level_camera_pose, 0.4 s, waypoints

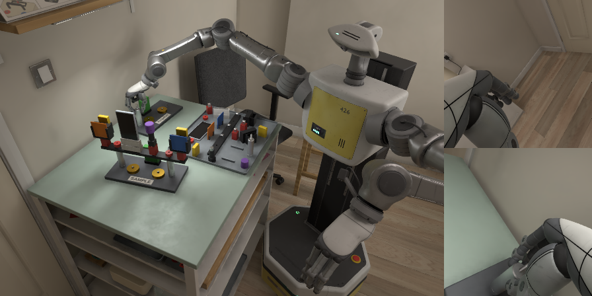R -394 770 1289, -2 100 -2, -99 -2 -10, 16, tips 16 33 134, 26 66 135, 6 66 135, -11 47 60. L 232 639 408, 0 100 0, 79 0 62, 104, tips 9 10 133, 25 -112 135, 6 -113 135, -11 -113 131. Base. Camera 872, 0 61 79, 100 0 0
R402692572498600498401498490016t500500500i500500500m500500500r500500500 L558660352500600500579500562104t500500500i500500500m500500500r500500500 B500500500

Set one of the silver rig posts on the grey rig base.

R402693572500600500401500511003t499504499i500498500m500498500
